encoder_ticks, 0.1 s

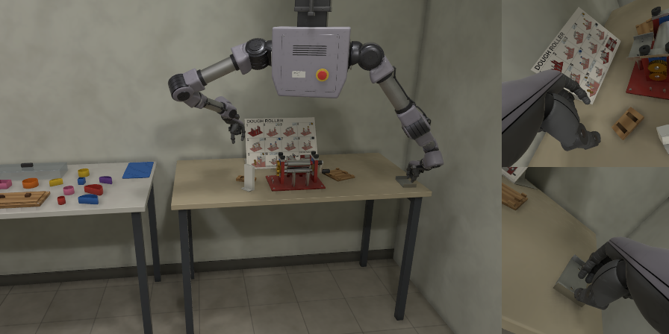R joints 1 37 56 107 -35 -85, 430 -503 52, 29 9 -95, 91 29 31, 17, tips 15 31 124, 22 63 126, 5 63 125, -11 40 66, -27 38 59. L joints -46 62 126 25 -32 26, 318 385 232, 0 0 -100, -94 34 0, 32, tips 15 -14 124, 23 -79 126, 5 -44 74, -11 -40 66, -27 -37 59. Torso joints 683. Base. Camera -1669 -141 822, 92 21 -34, 22 -97 0
2058,2469,2685,3262,1648,1075,17,15,31,124,22,63,126,5,63,125,-11,40,66,-27,38,59,1528,2754,3480,2337,1683,2338,32,15,-14,124,23,-79,126,5,-44,74,-11,-40,66,-27,-37,59,683,0,0,2048

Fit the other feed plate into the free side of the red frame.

2060,2467,2681,3264,1652,1073,17,15,31,124,22,63,126,5,62,125,-11,40,66,-27,37,59,1528,2754,3481,2338,1682,2338,32,15,-13,124,24,-79,126,5,-44,74,-11,-40,66,-27,-37,59,683,0,0,2048
